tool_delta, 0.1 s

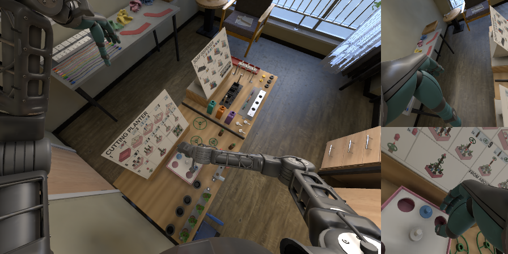R -36 768 168, 0 100 0, -80 0 60, 33, tips 15 23 124, 23 71 125, 6 71 125, -10 40 66. L -271 293 420, 0 100 0, -1 0 -100, 96, tips 15 12 123, 21 -106 124, 4 -106 125, -13 -107 122. Base. Head -10 66. Camera 894, 0 91 41, 100 0 0

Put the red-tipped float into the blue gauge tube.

R467464495500500505501t500500500i501501500m500500500r500500500 L500500500 B500500500 E501500
